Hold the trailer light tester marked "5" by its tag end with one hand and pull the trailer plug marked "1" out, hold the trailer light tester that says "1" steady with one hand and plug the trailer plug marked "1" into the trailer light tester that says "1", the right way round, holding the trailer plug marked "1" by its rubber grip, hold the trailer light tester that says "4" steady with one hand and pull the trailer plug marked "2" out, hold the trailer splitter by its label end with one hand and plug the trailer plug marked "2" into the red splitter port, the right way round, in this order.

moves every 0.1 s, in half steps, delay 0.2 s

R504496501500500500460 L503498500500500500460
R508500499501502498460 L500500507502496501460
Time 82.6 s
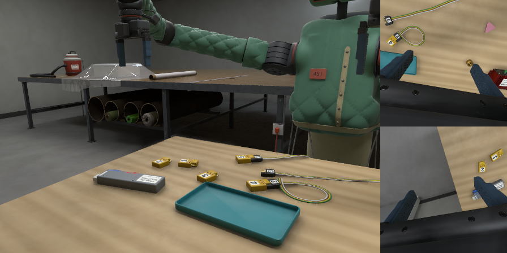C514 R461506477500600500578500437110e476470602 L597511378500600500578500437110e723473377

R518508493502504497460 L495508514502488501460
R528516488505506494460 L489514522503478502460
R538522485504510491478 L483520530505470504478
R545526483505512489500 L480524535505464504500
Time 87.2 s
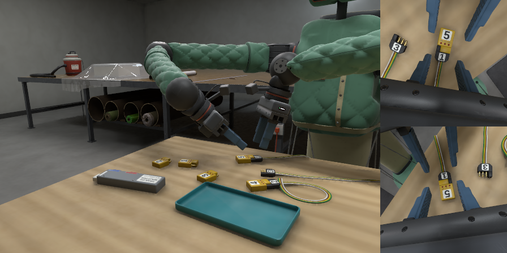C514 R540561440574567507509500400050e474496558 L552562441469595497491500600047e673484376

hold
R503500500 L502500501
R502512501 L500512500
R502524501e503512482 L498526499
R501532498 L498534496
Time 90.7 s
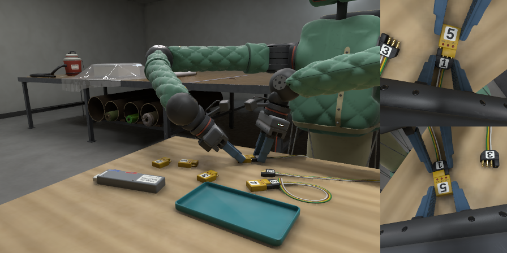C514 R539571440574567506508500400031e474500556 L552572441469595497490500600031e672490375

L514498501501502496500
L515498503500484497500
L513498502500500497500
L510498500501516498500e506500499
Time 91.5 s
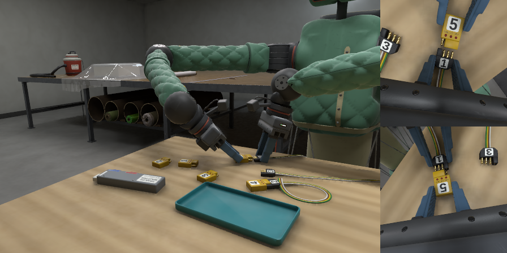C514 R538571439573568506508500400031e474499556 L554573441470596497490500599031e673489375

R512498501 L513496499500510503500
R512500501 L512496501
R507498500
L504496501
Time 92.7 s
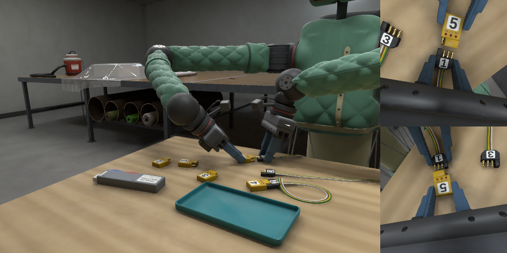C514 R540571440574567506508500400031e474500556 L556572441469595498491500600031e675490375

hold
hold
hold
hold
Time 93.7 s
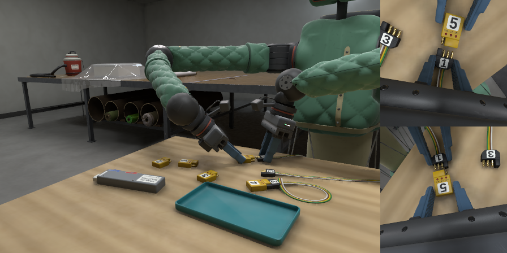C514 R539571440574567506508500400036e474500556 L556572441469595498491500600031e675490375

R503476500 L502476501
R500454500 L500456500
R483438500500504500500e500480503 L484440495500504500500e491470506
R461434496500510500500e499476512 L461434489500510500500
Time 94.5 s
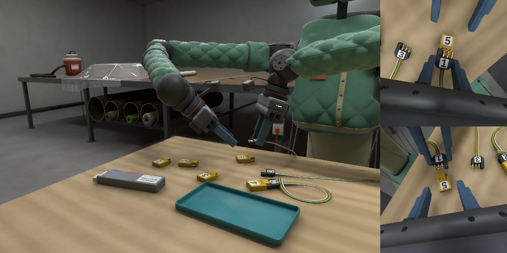C514 R531557439574567501501500400050e473493561 L548559439469595500499500600031e671482376

R412514488500524500500 L412514475499524502500
R418518490500522500500 L419520476499522502500
R439518492500518500500 L440518481500516503500
R459514495500512503500 L461514489500512503500
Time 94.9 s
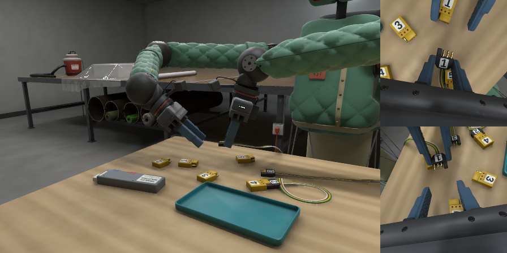C514 R510558435573567487482500402050e472495567 L526559433470595506518500598031e657485380

R482504497500506503500 L482506494
R496498499
L503496500
hold
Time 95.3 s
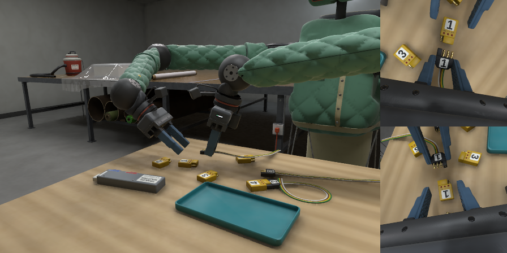C514 R499561434572567480473500404050e472497569 L516563430470595509527500596031e651490382

L502498501
R503500500 L502500501
R503516502e502512484 L499516502
R503534502500502500500e501520481 L494534501498502499500
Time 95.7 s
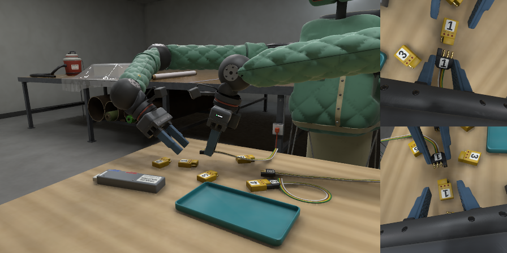C514 R499561434571567480473500404050e472497569 L516563430470595508527500596031e650490382

R503540502e501524481 L494542501
R502536501e501528481 L494536501
R503524500e501524481 L499522502
R504510501e502516484 L502508501
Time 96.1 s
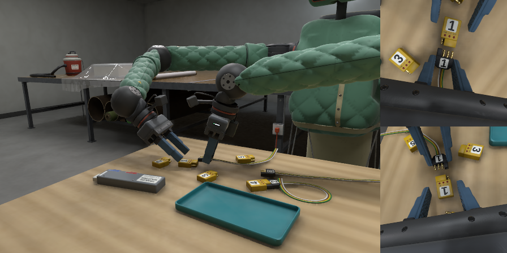C514 R499568434571567480472500404050e472499569 L515569430471595508528500596031e648494383

Re502510487
hold
hold
hold
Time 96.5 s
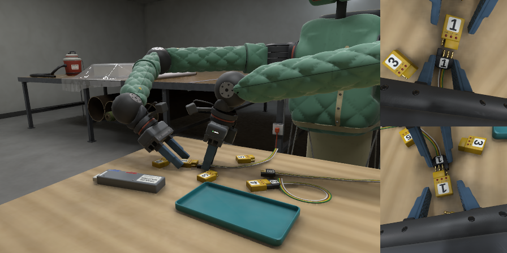C514 R499571434571567479472500404050e472501569 L514573430471595508528500596031e647495383

R502498501500500500460
R502498501500500500460
R503496500500500500460
R503496500500500500460
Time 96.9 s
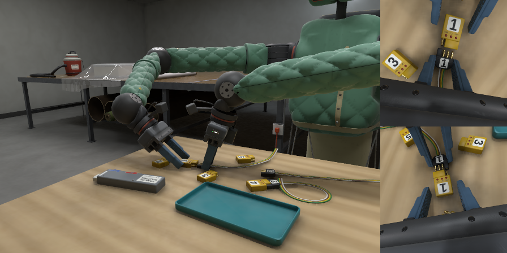C514 R499572435571567479472500404050e472501569 L514573430471595508528500596031e647495383

R503496500500500500490
R502496501500500500490
R502496501500500500490 L500498500
L499496502
L496496502500500503500
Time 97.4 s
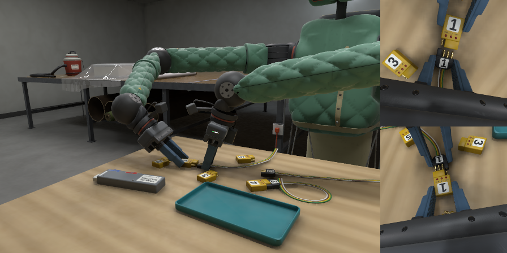C514 R499571434572567479472500404031e472502568 L514573430471595508528500596031e647495383

L495498504
R506496499 L495498504
R508498499 L494496505
R511498498498500499500 L490496507500496503500
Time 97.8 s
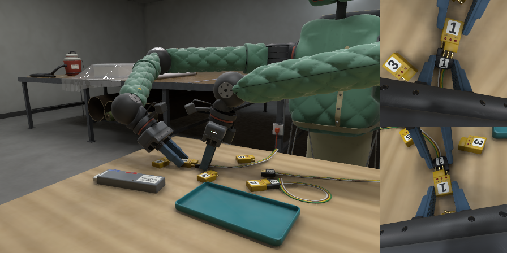C514 R499571434572567479472500404031e472502568 L513573430470595508528500596031e647496383

R514498498 L489496509500488503500
R517498497500498497500 L489496509500494503500
L490496507500516503500
hold
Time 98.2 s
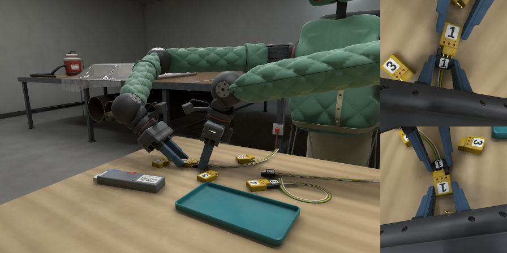C514 R499571434571567479472500404031e472502569 L512573431470595507524500597031e645495384

R518498496 L492496507501494506500
L492496507501486506500
L491496506502506504500
L489496505500514503500
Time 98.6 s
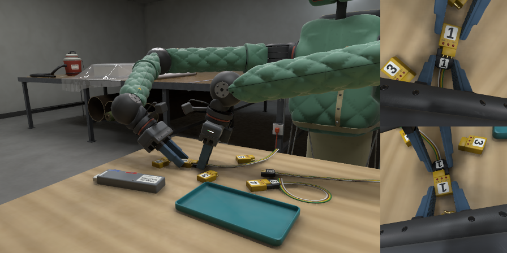C514 R499571434572567480473500404031e472502568 L511573431470595507526501597031e645496384

L491498506501494506500
L492496507501486506500e485506507
L491496506500506503500e485512507
L491496506500514503500e485514507
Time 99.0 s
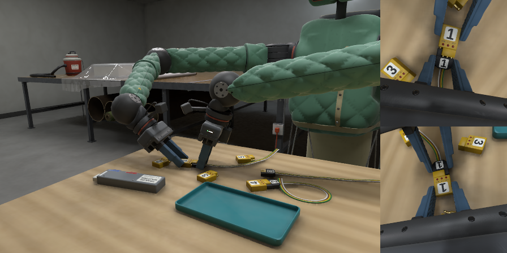C514 R499571434572567480473500404031e472502568 L511573431470595508525500597031e644496384

Re501508481 L491496506501494506500
L492496507501486506500
L492496504500506503500
L492498504500514503500
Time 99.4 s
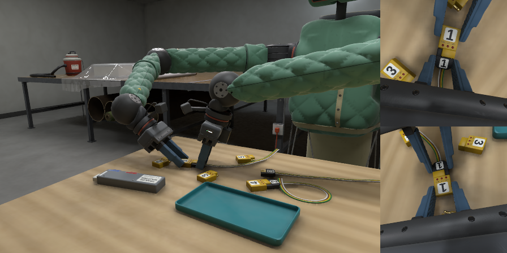C514 R499571434572567480473500404031e472502568 L510573431470595508526500597031e644495384

L491496506501492506500
L491496509501486506500
L491496506500504503500
L492496504500514503500
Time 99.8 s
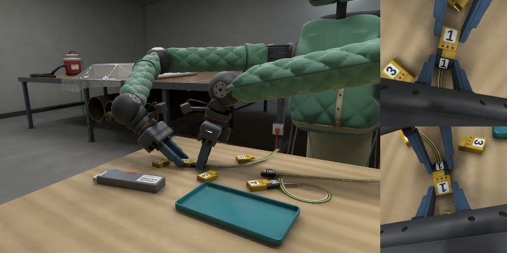C514 R499571435572567480473500404031e472501568 L510573431470595508526500597031e644495384

L491496506502506504500
R517498497 L494496505502496504500
R514498498498500499500 L496496505500496503500
R508496499 L499498502
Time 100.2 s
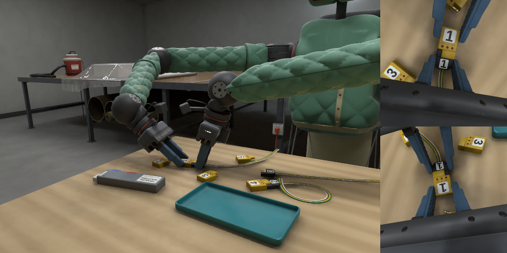C514 R499571435572567479472500404031e472501568 L510573431471595509529500596031e643495384

R503496500500502500500 L503498500
R500496500 L506498499500498500500
L506498499
hold
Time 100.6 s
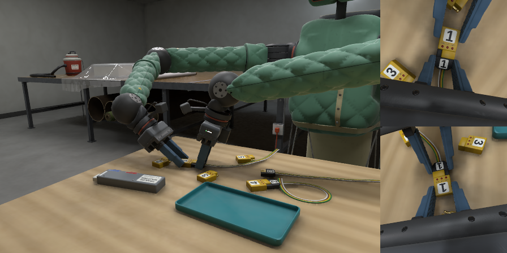C514 R499571434571567479472500404031e472501568 L510573431470595509528500596031e644495384

hold
R499496502499500502515 L504498498500500500519
hold
hold
hold
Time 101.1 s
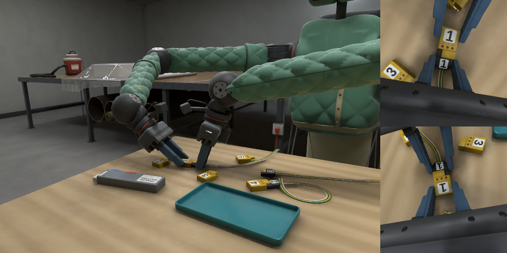C514 R499571434572567479472500404031e472501568 L510573431470595509528500596031e644495384

Le488498506
L503496502e479474512
Le479454515
Le478452516
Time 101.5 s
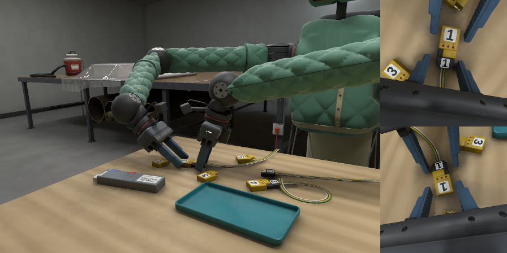C514 R499572435571567479472499404046e472502569 L510573431470595509528500596050e644494384

Le476452520
Le475452521
Le472452524
Le474452526
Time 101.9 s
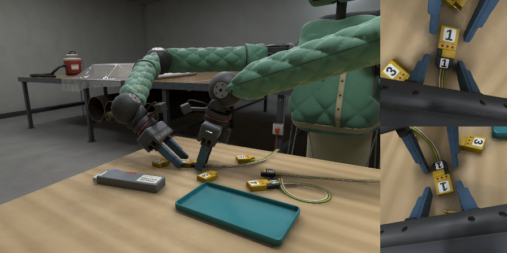C514 R499571435571567479472499404046e472502569 L510573431470595509528500596050e641481387

R502496501 Le473458527
R502476501 L503478500
R503454502502500501500e501486491 L505454496498498499500
R513444509501498508500e501470498 L516444472499496494500
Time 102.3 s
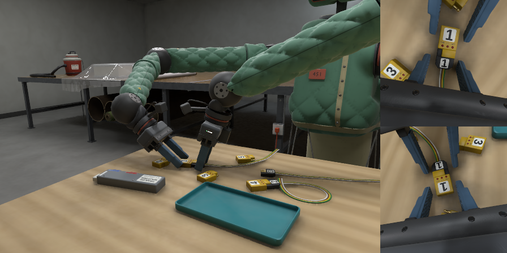C514 R499571435571567479472499404046e472502569 L510573431470595509528500596050e638467393

R521450523501494518500e502462501 L530448442499494487500
R529472531501492526500e502464507 L538468417500492483500e521508488
R538488533500490530500 L538486404500490480500
R550500534502488534500 L533496398498486479500
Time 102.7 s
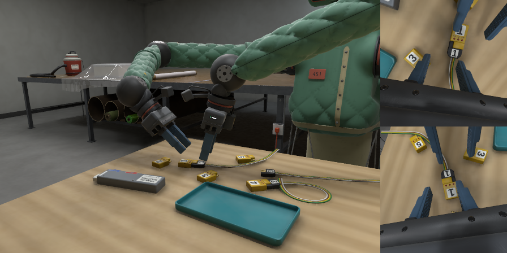C514 R501561438566573481475498403046e472494571 L514562423476597507524499597050e642462392

R562504528504488535500 L523500403498486476500
R574502517504488535500 L514498409498488476500
R582500506503486537500e512450449 L506498420498488476500
R589500490503486537500e518446424 L502498437498486476500
